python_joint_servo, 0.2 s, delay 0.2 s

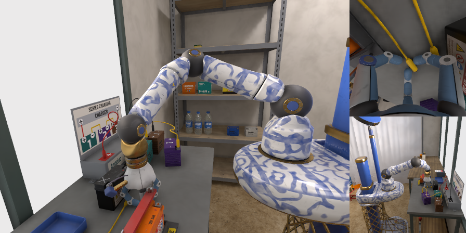R joints 22 63 57 98 117 -61 -53, 519 123 -1, -4 -5 -100, 37 -93 3, 27, tips 0 -21 132, 18 11 132, -19 11 132. Torso joints 518. Base. Camera 392 566 393, 5 -97 -26, -100 -5 -4
arm.servo_j([0.391, 1.107, 0.998, 1.708, 2.047, -1.061, -0.916])
arm.gripper.move(0.027)
arm.move_thumb(0.000, -0.021, 0.132)
arm.move_index(0.018, 0.011, 0.132)
arm.move_middle(-0.019, 0.011, 0.132)
torso.move(0.518)
base.move(0.000, 0.000, 0.000)

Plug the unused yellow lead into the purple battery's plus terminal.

arm.servo_j([0.391, 1.110, 0.994, 1.711, 2.041, -1.054, -0.914])
arm.gripper.move(0.022)
arm.move_thumb(0.000, -0.018, 0.133)
arm.move_index(0.016, 0.009, 0.133)
arm.move_middle(-0.016, 0.009, 0.132)
